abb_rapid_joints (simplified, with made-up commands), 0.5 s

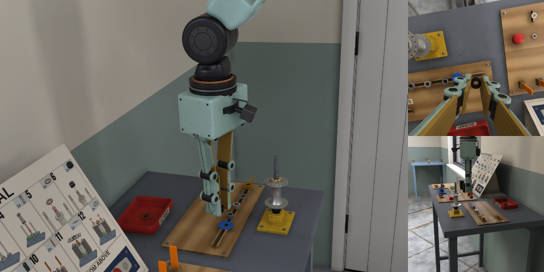R joints -2 44 95 0 40 -161, 858 22 107, 1 0 -100, 30 96 0, 20. Torso joints 164. Camera 548 862 612, 34 -86 -37, -94 -35 -6
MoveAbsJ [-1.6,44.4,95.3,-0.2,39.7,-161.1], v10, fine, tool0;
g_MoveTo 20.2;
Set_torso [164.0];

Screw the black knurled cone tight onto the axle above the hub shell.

MoveAbsJ [2.3,36.4,98.8,0.0,44.8,-165.0], v300, fine, tool0;
g_MoveTo 11.2;
